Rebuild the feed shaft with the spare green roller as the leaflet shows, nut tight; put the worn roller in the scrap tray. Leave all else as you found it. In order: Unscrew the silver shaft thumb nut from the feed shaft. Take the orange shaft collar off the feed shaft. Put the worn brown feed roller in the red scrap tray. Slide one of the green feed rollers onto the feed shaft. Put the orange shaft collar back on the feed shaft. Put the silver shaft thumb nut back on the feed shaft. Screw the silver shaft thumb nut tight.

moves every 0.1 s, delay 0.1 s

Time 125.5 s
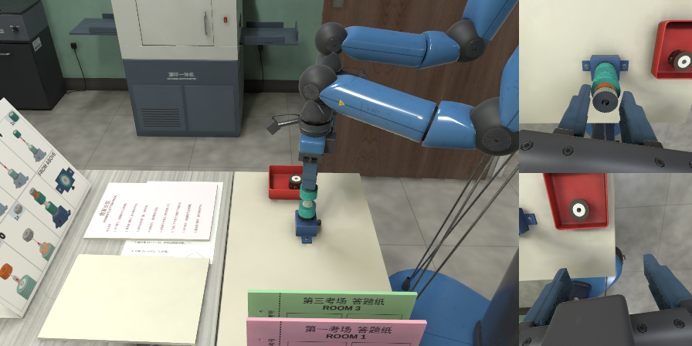C537 R541648495499600500489500599094e621592500 L528652444500600500509500600038e600595407

L501500500500450500500
L500499500500449500500
L500499500500449500500
L500500500500448500500
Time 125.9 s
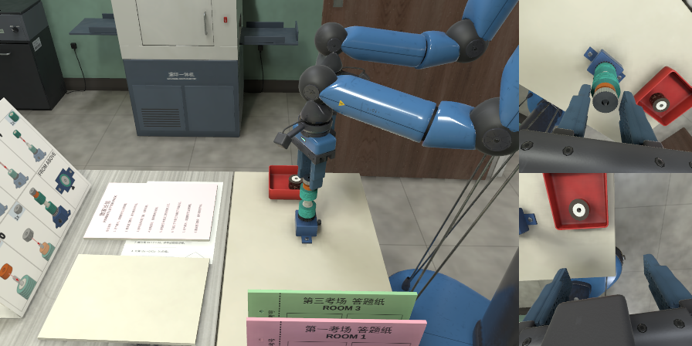C537 R541648495499600500489500599094e621592500 L528652444500600500437500578038e600595407

L500500500500448500500
L500500500500449500500
L500500500500449500500
L501500500500448500500
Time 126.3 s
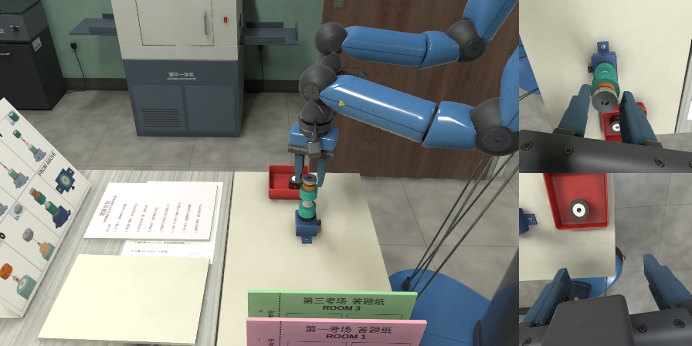C537 R541648495499600500489500599094e621592500 L528652444500600500401500511038e600595407

L501499500500448500500
L500499500500449500500
L500500500500449499500
L500500500500448499500
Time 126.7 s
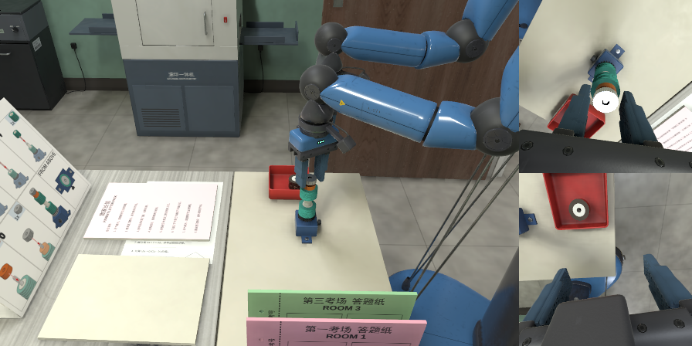C537 R541648495499600500489500599094e621592500 L529652444500600500422500437038e600595407

L500500500500448500500
L500500500500452500500
L500499500500471500500
L500499500500490500500
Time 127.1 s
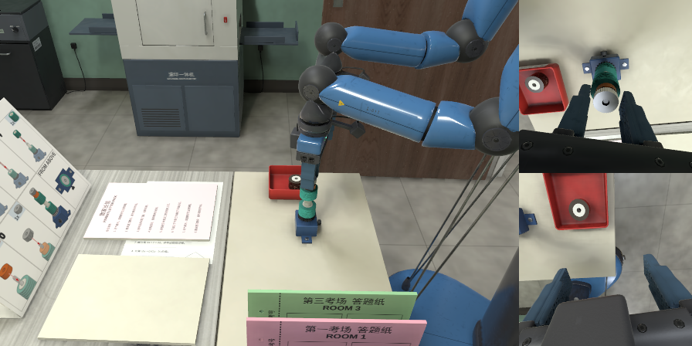C537 R541648495499600500489500599094e621592500 L529652444500600500476500403038e600595407

hold
L500500500500500500462
hold
hold
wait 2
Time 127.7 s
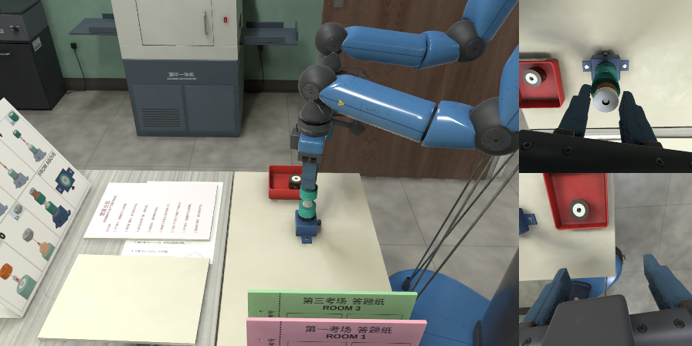C537 R541648495499600500489500599094e621592500 L528652444500600500477500403029e600595407

hold
L501500500500503500500
L501500500500519500500
L501500500500536500500
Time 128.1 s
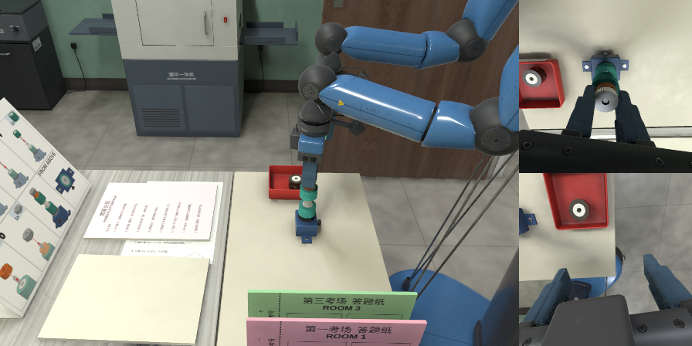C537 R541648495499600500489500599094e621592500 L528652444500600500476500403028e600595407

L501500500500543500500
L501500500500543500500
L500500500500543500500
L500500500500544500500
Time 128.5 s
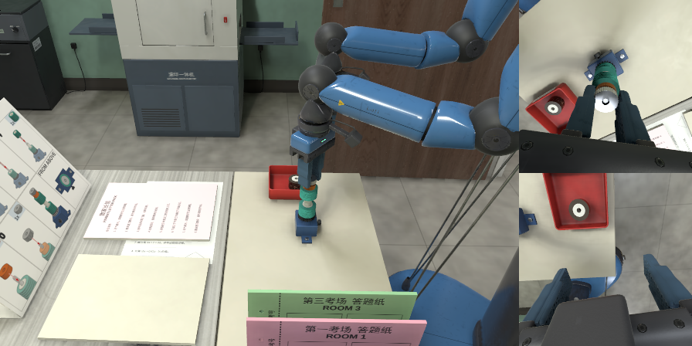C537 R541648495499600500489500599094e621592500 L528652444500600500420500440028e600595407

L500500500500544500500
L500500500500544500500
L500500500500544500500
L500500499500543500500
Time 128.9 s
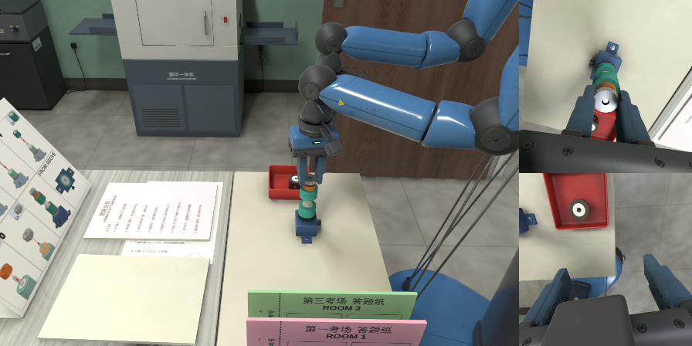C537 R541648495499600500489500599094e621592500 L529652444500600500400500503028e600595407

L500500499500539500500
L500500500500535500500
L500500500500533500500
L500500500500533500500
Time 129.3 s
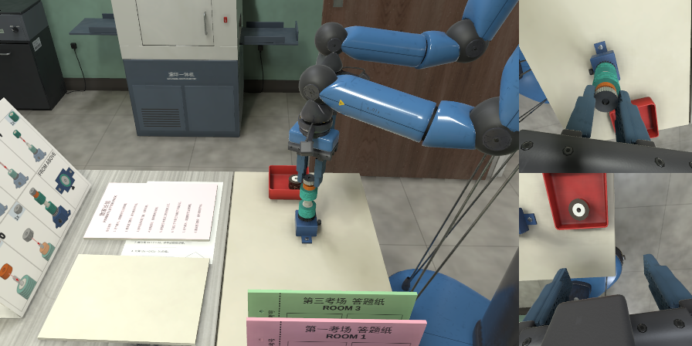C537 R541648495499600500489500599094e621592500 L529652444500600500417500555029e600595407

L500500500500534500500
L500500500500534500500
L500500500500533500500
L500500500500530500500
